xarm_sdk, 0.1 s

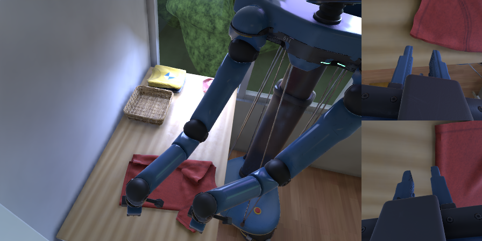R 691 -272 81, 3 -23 -97, -75 -65 13, 29. L 576 -33 85, -8 -5 -100, -97 -21 9, 29. Base. Camera 887 85 1036, -53 -39 -75, -61 79 3
right.set_servo_cartesian([691.3, -272.2, 81.1, 172.4, -10.9, -47.3])
right.set_gripper_position(266)
left.set_servo_cartesian([576.5, -33.4, 84.9, 174.8, -1.7, -77.5])
left.set_gripper_position(261)
base.move(0.0, 0.0, 0.0)

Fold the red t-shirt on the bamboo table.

right.set_servo_cartesian([688.1, -308.2, 69.6, 171.5, -10.3, -47.7])
left.set_servo_cartesian([582.1, -53.7, 71.5, 174.6, -1.0, -78.5])
base.move(0.1, 0.2, 0.0)
